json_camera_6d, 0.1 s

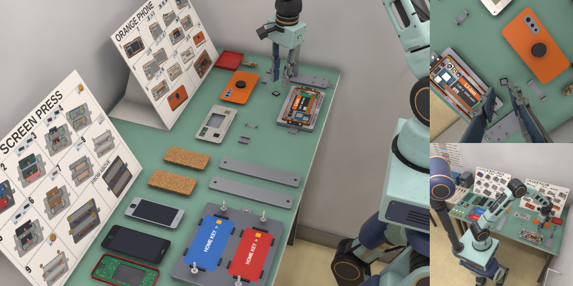R 195 -195 1584, -1 77 64, -70 -46 54, 29. Base. Camera 933, 2 -76 -64
{"arm": {"position": [0.195, -0.195, 1.584], "rotation": [-0.709, 0.446, -0.546, -0.705, -0.463, 0.538], "gripper": 0.029}, "base": [0.000, 0.000, 0.000]}

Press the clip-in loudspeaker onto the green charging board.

{"arm": {"position": [0.189, -0.189, 1.595], "rotation": [-0.740, 0.429, -0.518, -0.673, -0.487, 0.557], "gripper": 0.029}, "base": [0.000, 0.000, 0.000]}
